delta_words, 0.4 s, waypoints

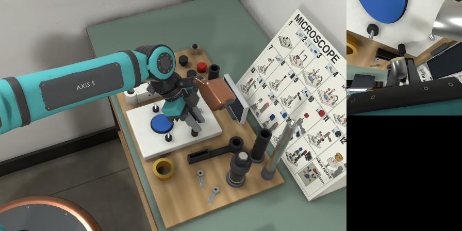R 61 771 513, 51 84 -21, 36 1 93, 20. Camera 864, -1 82 57, 100 1 0

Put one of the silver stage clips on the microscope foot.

R left 7 up 13 away 4 tipaway 0 open 19
